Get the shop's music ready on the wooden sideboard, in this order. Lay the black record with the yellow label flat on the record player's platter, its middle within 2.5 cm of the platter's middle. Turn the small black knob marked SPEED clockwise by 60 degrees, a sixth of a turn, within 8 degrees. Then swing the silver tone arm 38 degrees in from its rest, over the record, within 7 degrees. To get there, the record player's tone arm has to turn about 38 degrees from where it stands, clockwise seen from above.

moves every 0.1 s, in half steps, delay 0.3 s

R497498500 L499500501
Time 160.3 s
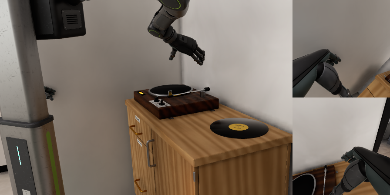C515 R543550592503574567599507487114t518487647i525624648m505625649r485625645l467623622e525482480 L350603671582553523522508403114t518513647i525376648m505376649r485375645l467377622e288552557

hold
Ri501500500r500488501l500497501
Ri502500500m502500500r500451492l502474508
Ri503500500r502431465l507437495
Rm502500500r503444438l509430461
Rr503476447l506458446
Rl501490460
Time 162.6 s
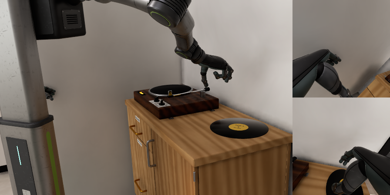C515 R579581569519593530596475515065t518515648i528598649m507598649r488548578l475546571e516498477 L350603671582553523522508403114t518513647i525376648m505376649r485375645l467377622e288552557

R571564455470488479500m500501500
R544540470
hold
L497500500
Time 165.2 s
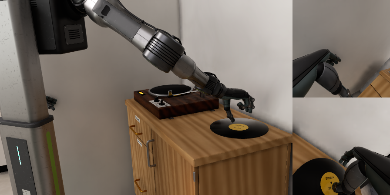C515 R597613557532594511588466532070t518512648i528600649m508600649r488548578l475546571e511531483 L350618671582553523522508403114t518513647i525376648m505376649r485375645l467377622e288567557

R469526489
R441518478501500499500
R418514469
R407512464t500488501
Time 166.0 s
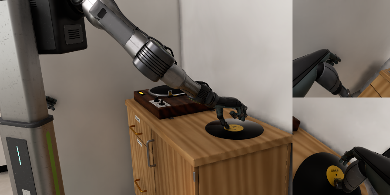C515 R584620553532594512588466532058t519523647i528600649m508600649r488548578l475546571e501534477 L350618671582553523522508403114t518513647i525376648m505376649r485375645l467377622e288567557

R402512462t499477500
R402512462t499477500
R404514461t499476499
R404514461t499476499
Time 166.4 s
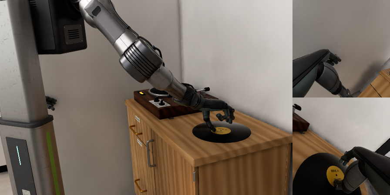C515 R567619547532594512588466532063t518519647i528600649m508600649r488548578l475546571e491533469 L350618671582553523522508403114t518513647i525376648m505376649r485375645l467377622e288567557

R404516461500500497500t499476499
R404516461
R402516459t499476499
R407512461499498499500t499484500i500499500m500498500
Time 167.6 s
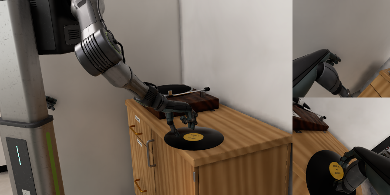C515 R531615534526597505582476552047t518521648i528586650m507586649r488548578l475546571e469519453 L350617671582553523522508403114t518513647i525376648m505376649r485375645l467377622e288567557

R472500497486450509500t501515496i499489497m500490497r500501497l500500498
R472500497490450507500t500501500i500499500m500499500r500501500l501500500
R472500497493450504500t501506499i500498500m500498500r500500499l500500499
R472500494496450504500t502516495i499493498m499493498r500500498l500501497
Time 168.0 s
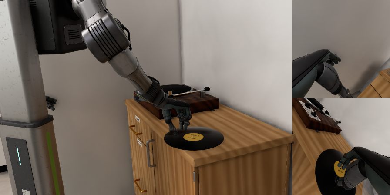C515 R525615533520598500566486574030t518531648i528578649m507579648r488548578l475547571e475511451 L350617671582553523522508403114t518513647i525376648m505376649r485375645l467377622e288567557

R472500494500448503500t500497501i500503501m500502501r500500501l500500501
R472500494504450501500
R475500494507458499500l500500502
R479498496508468497500
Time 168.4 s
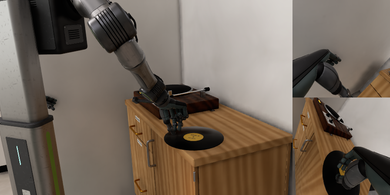C515 R521615532518598501543491590008t520546644i527571647m507572647r488548576l474547568e479505451 L350618671582553523522508403114t518513647i525376648m505376649r485375645l467377622e288567557

R482498496510474496500
R483498494511478497500l501500500
R479500493518478493500
R472500492527476490500
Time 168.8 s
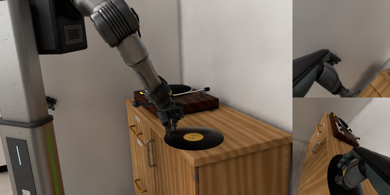C515 R517615531518598509521487597027t518533648i528579650m507579649r488548578l474547571e480503451 L350618671582553523522508403114t518513647i525376648m505376649r485375645l467377622e288567557

R466502489535482484500
R463502489541490479500
R463504489544500476500
R463506492542510474500
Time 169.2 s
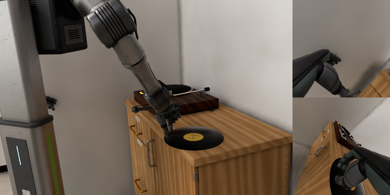C515 R514615530520596522508476597028t518533648i528579650m507579649r488548578l475547571e474505449 L350618671582553523522508403114t518513647i525376648m505376649r485375645l467377622e288567557

R465506493541518476500
R465506493538524479500
R466506494535528479500
R467508496534530480500
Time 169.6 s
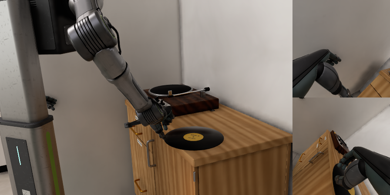C515 R508616529531584544503453588028t518533648i528579650m507579649r488548578l475547571e458516449 L350617671582553523522508403114t518513647i525376648m505376649r485375645l467377622e288567557

R469508497534534480500
R470508499532536482500
R470510499530538482500
R473510501528538483500
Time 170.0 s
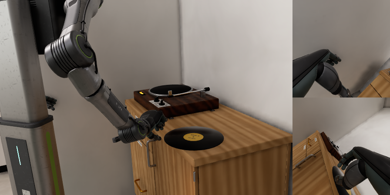C515 R504616528548570553509436576028t518533648i528579650m507579649r488548578l475547571e441527453 L350618671582553523522508403114t518513647i525376648m505376649r485375645l467377622e288567557

R476514501528540486500
R479516501528540486500
R483518503527542487500
R487518504527542487500
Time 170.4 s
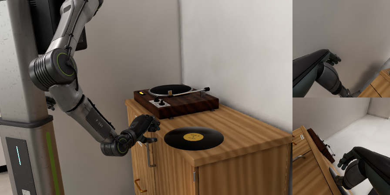C515 R500617528565555552516422561028t518533648i528579650m507579649r488548578l475547571e427537461 L350618671582553523522508403114t518513647i525376648m505376649r485375645l467377622e288567557

R490522507527542487500
R493524507528540489500
R497526508530540487500
R500528508531540489500
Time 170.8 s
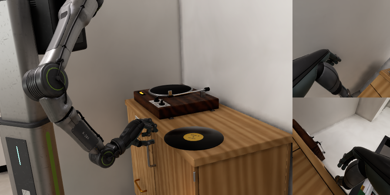C515 R498619528580542543522413543028t518533648i528579650m507579649r488548578l475547571e419548471 L350618671582553523522508403114t518513647i525376648m505376649r485375645l467377622e288567557

R504528510531540489500
R509528508531538489500
R523528511528530483500
R540528511523522474500
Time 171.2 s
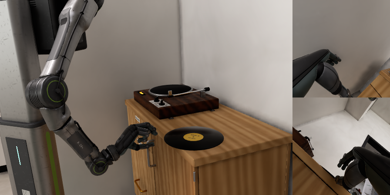C515 R498622528590530531523405523028t518533648i528579650m507579649r488548578l475547571e416559484 L350618671582553523522508403114t518513647i525376648m505376649r485375645l467377622e288567557

R559522514518514467500
R574516517511506463500
R565508514507502470500
hold
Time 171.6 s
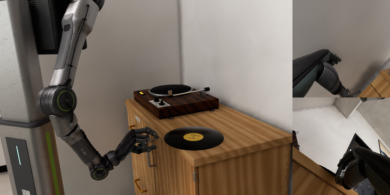C515 R501626529597516519515401504028t518533648i528579650m507579649r488548578l475547571e425570497 L350618671582553523522508403114t518513647i525376648m505376649r485375645l467377622e288567557

hold
L499500501
hold
hold
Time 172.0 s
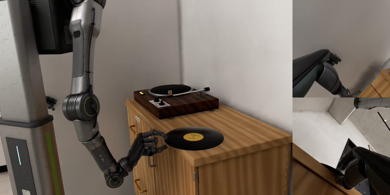C515 R510627530598500518500400500028t518533648i528579650m507579649r488548578l475547571e437577505 L350618671582553523522508403114t518513647i525376648m505376649r485375645l467377622e288567557

hold
hold
R501498501
R501498501
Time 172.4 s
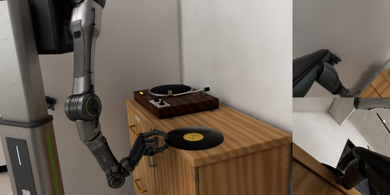C515 R510627530598500518500400500028t518533648i528579650m507579649r488548578l475547571e438577505 L350618671582553523522508403114t518513647i525376648m505376649r485375645l467377622e288567557

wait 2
R510498507t500501500i500498500m500499500
R517496511t500504500i500494500m500496500
R517494511t500505500i500494500m500495500
R510496507i500493499m500495500
